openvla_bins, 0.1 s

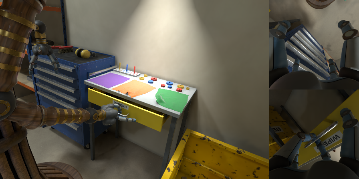R -101 162 1064, 45 10 89, 30 -95 -4, 0, tips 0 -5 176, 116 0 177, 0 8 174, -116 0 177. L -646 -152 1161, -8 91 41, -42 34 -84, 195, tips 0 110 179, 110 0 179, 0 -110 179, -110 0 179. Base. Camera 1342, 8 -91 -41

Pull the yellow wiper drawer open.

128 128 128 128 128 128 0 128 128 128 128 128 128 128 128 128 128 128 128 128 128 128 128 128 128 255 128 128 128 128 128 128 128 128 128 128 128 128 128 128 128
